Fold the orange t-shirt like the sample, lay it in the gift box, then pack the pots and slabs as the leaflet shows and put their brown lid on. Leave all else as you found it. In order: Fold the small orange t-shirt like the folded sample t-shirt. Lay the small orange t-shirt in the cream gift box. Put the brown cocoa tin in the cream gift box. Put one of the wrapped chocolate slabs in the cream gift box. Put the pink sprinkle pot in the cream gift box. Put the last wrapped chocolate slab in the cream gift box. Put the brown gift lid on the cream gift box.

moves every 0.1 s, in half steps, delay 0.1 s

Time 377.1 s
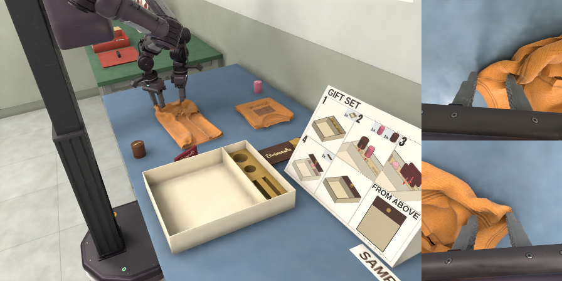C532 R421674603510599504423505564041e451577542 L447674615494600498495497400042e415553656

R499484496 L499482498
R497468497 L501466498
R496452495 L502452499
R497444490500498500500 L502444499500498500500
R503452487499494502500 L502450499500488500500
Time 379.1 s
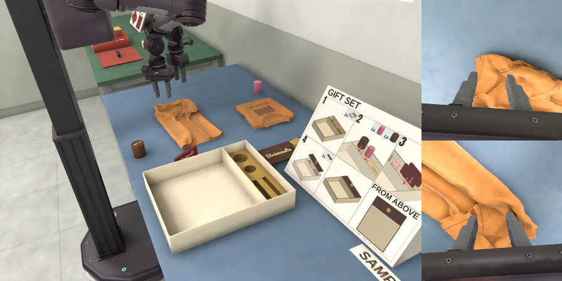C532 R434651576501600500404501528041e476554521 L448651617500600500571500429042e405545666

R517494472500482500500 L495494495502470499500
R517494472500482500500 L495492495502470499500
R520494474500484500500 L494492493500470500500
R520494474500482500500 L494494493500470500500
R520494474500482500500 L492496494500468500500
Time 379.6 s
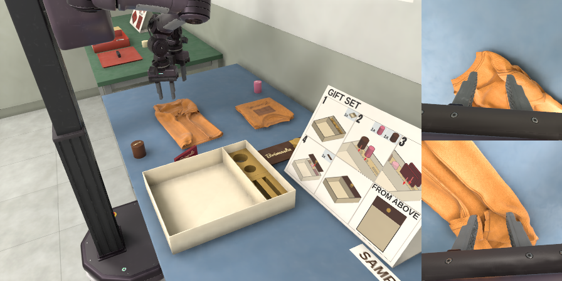C532 R439649569500600500401500512041e479550514 L446649616500600500588500452042e404547667

R518494476500482500500 L493494491500468500500e502500499
R519494478500482500500e509478479 L493494490500470500500
R521494478500482500500e506482478 L491494490500470500500
R523496477500484500500e504494470 L489496491500470500500
R521496478500484500500e502498470 L489496491500470500500
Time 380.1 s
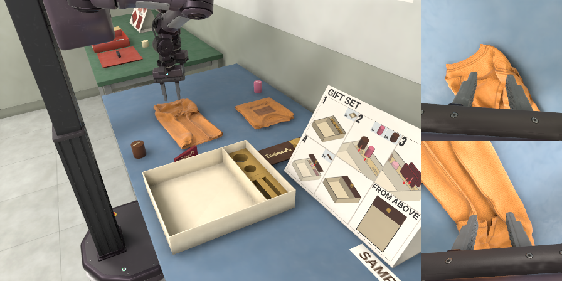C532 R444648563500600500400500496041e481547508 L445648615500600500597500478042e403547667

R519496480500482500500 L489496489500470500500
R522496481500482500500 L490496486500470500500
R522498481500482500500 L490496486500470500500
R522498483500482500500 L488496487500470500500
R522496483500484500500 L488498487500468500500
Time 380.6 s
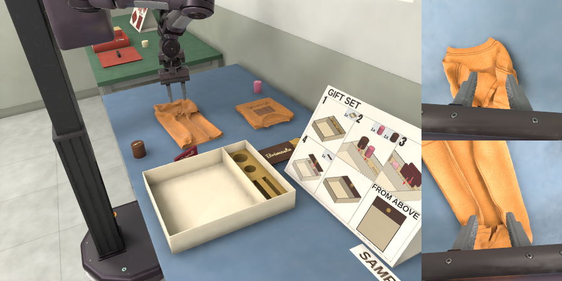C532 R451647558500600500402500479041e482544501 L442648612500600500600500507042e403549667

R521496486500484500500 L488498487500470500500
R519498486500484500500 L488498487500474500500
R516500489499486498500 L489498489500476500500
R512500492499490498500 L491498490500482500500
R509498495500494500500 L494500493500488500500
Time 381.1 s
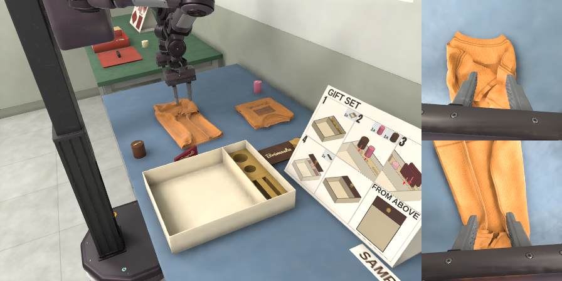C532 R457647554500600500407500463041e482541496 L439647609500600500594500535042e402552666

R503498497
L499498498
hold
hold
hold
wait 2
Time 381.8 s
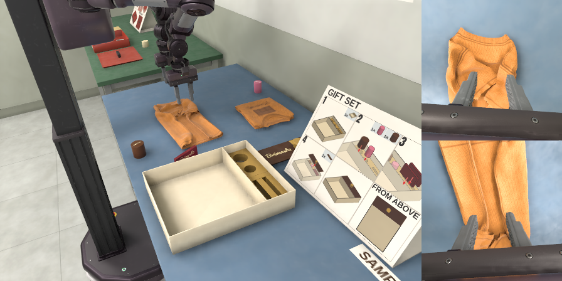C532 R458647554500600500408500462041e482541495 L439647608500600500592500538042e402552666

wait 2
R501500498500494500500 L499500496
R505502496500488500500 L502502493
R509504493500484500500 L507504490
R512506490500480500500 L509504487500498500504
R517506487501474502500 L510504485
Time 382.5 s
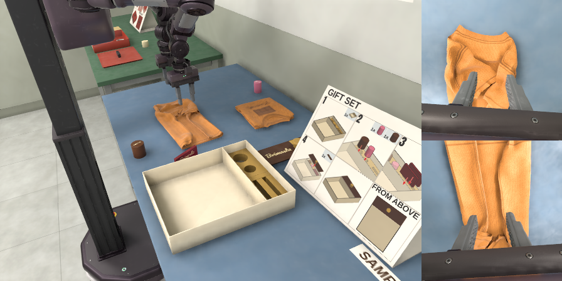C532 R459648553500600500412500453041e482541494 L440648607500600500592500538042e403553665

R519506486501470502500 L514506484502500499508
R519508486502470501500e500488492 L514506482
R517508487502468501500 L512506482500500500512
R518506489501468502500 L512506484
R518508489500470500500 L512508484499500498504e518500484
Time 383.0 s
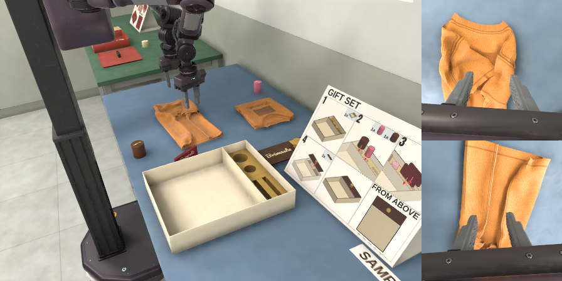C532 R465650550498600500429499430041e482538491 L444650602500600500592500539054e408555661

R520508488500470500500 L514508482
R519508486501470502500e499502488 L514506484500500500504
R520506488501470502500e499504488 L512506484
R517506487501468502500e498506486 L514506484500500500504
R518508489500468500500e499504490 L514506482
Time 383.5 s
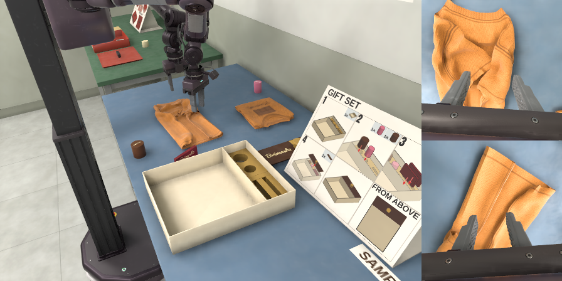C532 R470653547497600500452498412041e482538489 L449652598500600500592500539066e413556657

R518508489500470500500e498510492 L512506484500500500504
R518508489501470502500 L512506484
R519508486502470501500e497506490 L514506484
R519506486502470499500e496510487 L514506484
R518506489500470500500e498508494 L512506482
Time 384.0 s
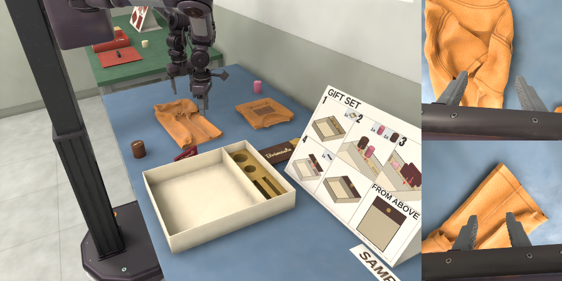C532 R476655543496600500480499402041e481539486 L453654593499600500592500539070e417557652

R518508489501468502500 L512506484
R518508489501468502500 L512506484
R518506489500470500500e499502498 L513506486
R518506489500470500500e497514497 L514506484
R518508489501470502500 L514506484
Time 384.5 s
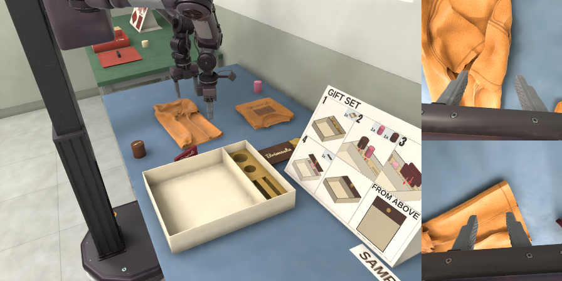C532 R482657540495600498510499400041e481540484 L457656589499600500592500539070e421559647

R518508489501470502500 L512506484
R518506489500472500500e499504498 L511506487
R514504492500476500500e496516495 L509504489499500498500
R509504493500482500500 L506504492
R505502496500488500500 L502502493
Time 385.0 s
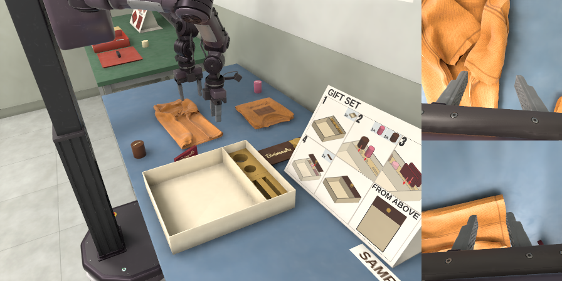C532 R487660537494600497536500407041e480543483 L461658585500600500592500538070e424560642

L499500498
R498498501500498500500
hold
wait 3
L497500503
hold
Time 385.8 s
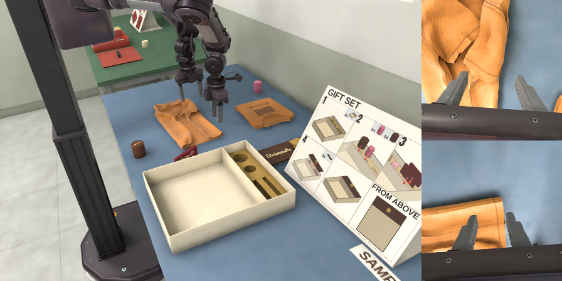C532 R487660537494600497539500408041e480543483 L461659584500600500592500538070e424560641

R498498501 L497498503
hold
hold
L499506496500500500496
L500512492500500500492
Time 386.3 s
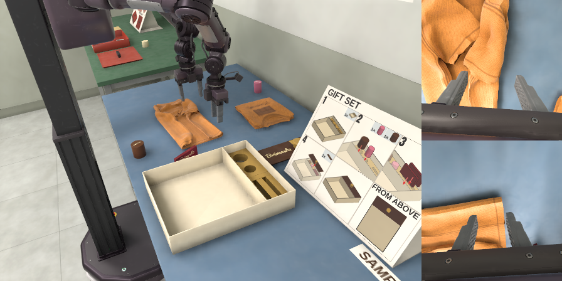C532 R487660537494600497539500408041e480543483 L461659584500600500592500539070e424561641

L501520487
L502526485
L499530490
L499530496
L498530499
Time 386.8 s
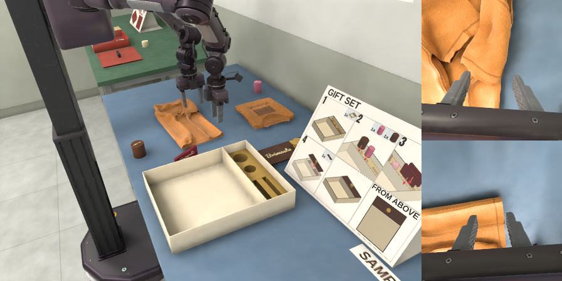C532 R487660537494600497539500408041e480543483 L462666582500600500592500539062e424564637

L498530499
L498526501
L498518501
L496508501
hold
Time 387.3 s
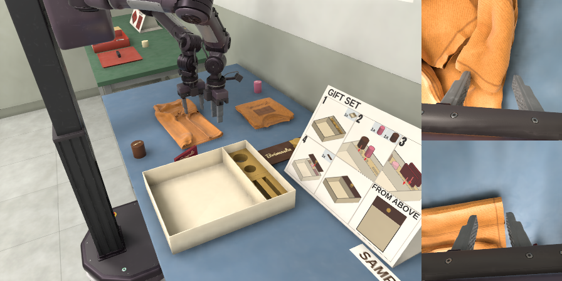C532 R487660537494600497539500408041e480543483 L462673581500600500592500538062e424567634

hold
L498498501500500500491
hold
hold
hold
hold
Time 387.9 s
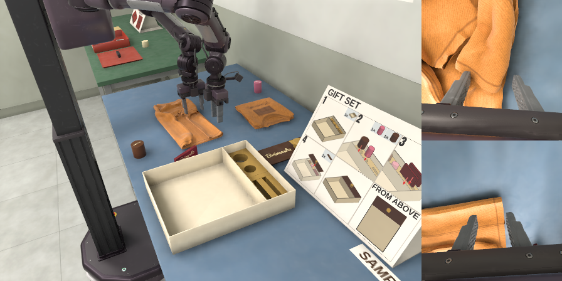C532 R487660537494600497539500408041e480543483 L462673581500600500592500538061e424567634

hold
L498498501500500500491
hold
hold
L496500501500500500490
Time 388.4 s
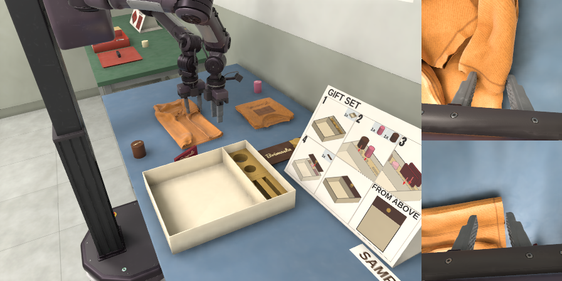C532 R487660537494600497539500408041e480543483 L462673581500600500592500538044e424567634

hold
hold
hold
L498498501500500500492
hold
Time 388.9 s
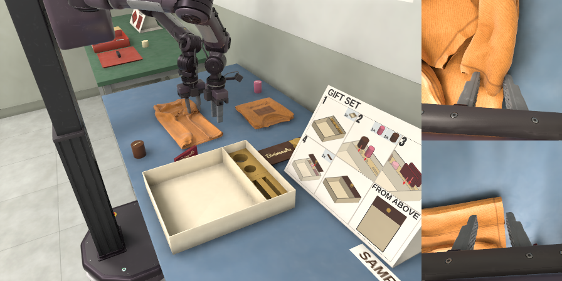C532 R487660537494600497539500408041e480543483 L462673581499600500592500538026e424567634

hold
hold
L499498502499500498490
L497498503499500498490
hold
hold
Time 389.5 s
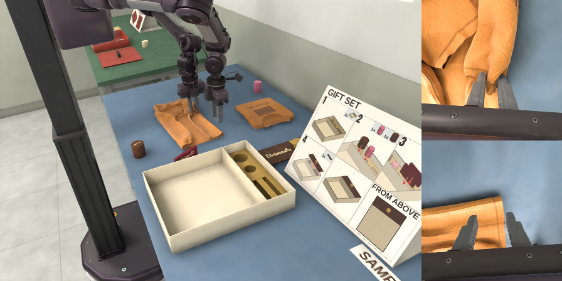C532 R487660537494600497539500408041e480543483 L462673581500600500592500538016e424567635

L498500501500500500493
hold
hold
hold
L498498501500500500495
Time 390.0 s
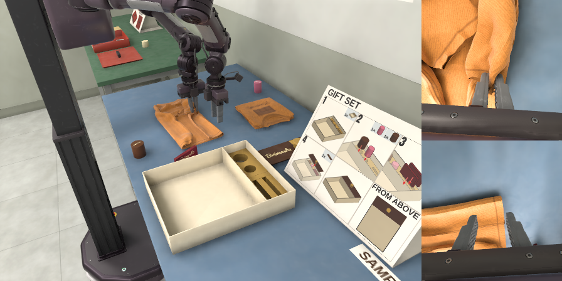C532 R487660537494600497539500408041e480543483 L462673581500600500592500538008e424567634

hold
hold
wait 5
L492486502500506500500
L487474504500512500500
L481462505500520500500
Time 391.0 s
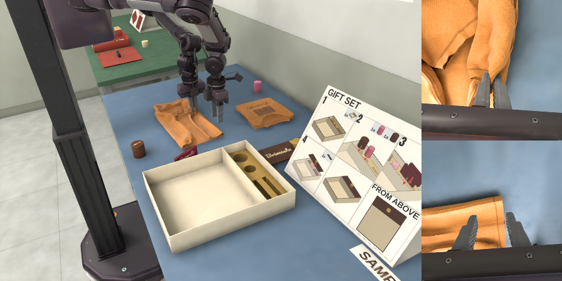C532 R487660537494600497539500408041e480543483 L462671581500600500593500536004e424566636

L474456505500526500500
L475462507500528500500
L475476507500528500500e503476518
L476482505500528500500
L476484505500530500500
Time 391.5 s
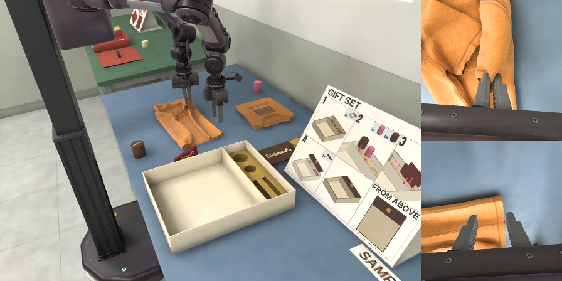C532 R487660537494600497539500408041e480543483 L456662583501600500599499512004e424560642

L478488504501530502500
L482492503501526502500
L484496502500520500500
L488498501500514500500
L492498502500508500500
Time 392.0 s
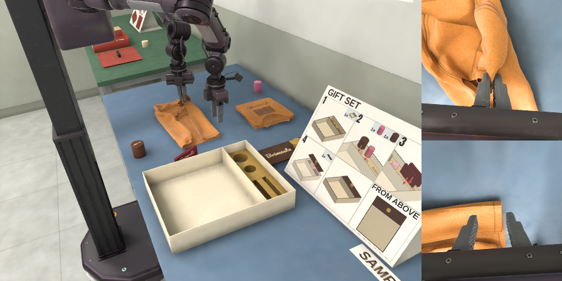C532 R487660537494600497539500408041e480543483 L452660584500600500599500490004e424558644

L496498501
hold
hold
hold
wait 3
L496500501500506500500
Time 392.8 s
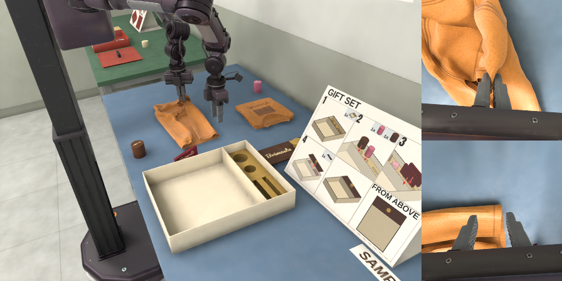C532 R487660537494600497539500408041e480543483 L451660584500600500599500487004e424557644

L495500504500510500500
L493500504500516500500
L489502505500522500500
L487504506499526498500
L487506506499528498500
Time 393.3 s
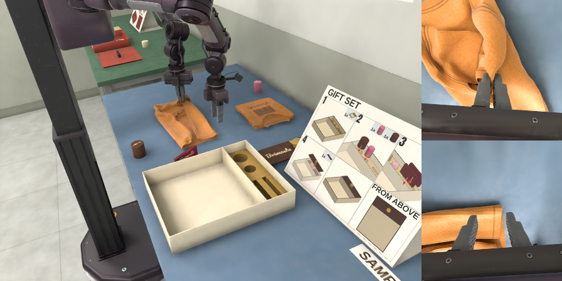C532 R487660537494600497539500408041e480543483 L450660584500600500597500475004e424557644

L489508505500530500500
L488510503500530500500
L486510502500530500500
L487510504500530500500
L488512503500530500500e505492496
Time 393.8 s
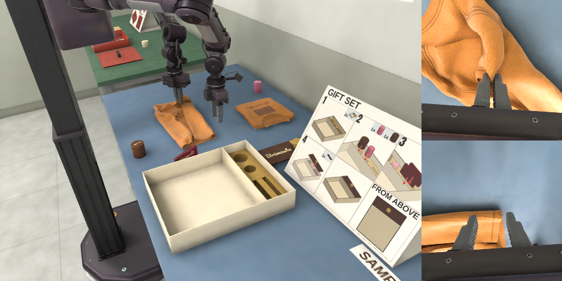C532 R487660537494600497539500408041e480543483 L447663585500600500585500447004e423556645

L486514502500532500500e507494494
L485516500500532500500e505498495
L486518502500530500500e503502495
L490520501499526498500e503502495
L490518501499522498500
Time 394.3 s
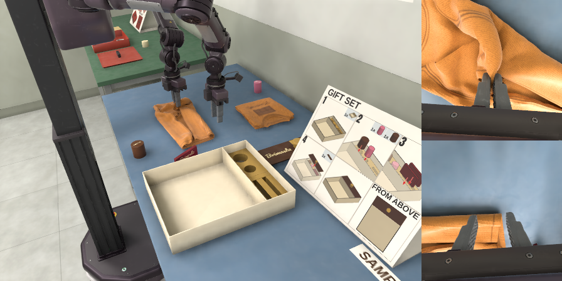C532 R487660537494600497539500408041e480543483 L444667586500600500568500427004e424555644

L492512500500518500500
L494508500500512500514
L494504500500506500500
hold
hold
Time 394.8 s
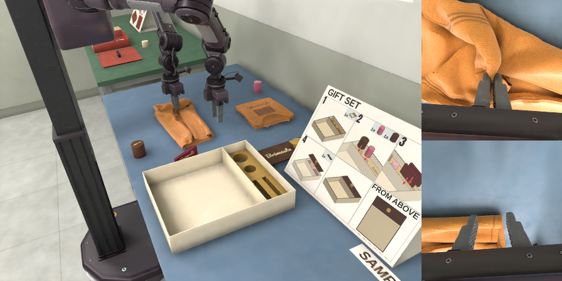C532 R487660537494600497539500408041e480543483 L443671586500600500557500418009e425556643

L498500501
hold
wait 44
L498498501500500500514
hold
hold
